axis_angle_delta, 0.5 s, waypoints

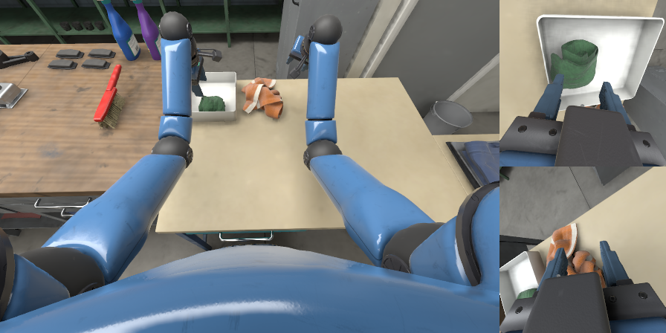R 763 -219 979, 62 5 -78, -30 -90 -30, 51. L 713 138 939, 25 -5 -97, 95 -19 26, 56. Base. Camera 96 -4 1429, 48 -3 -88, -6 -100 0

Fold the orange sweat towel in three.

right position: 0.7 0.4 -1.1; rotation: 0.74 0.09 -0.67 28.4
left position: -0.7 -2.4 0.1; rotation: -0.07 -1.00 0.00 2.5
base: 0.0 0.0 0.0
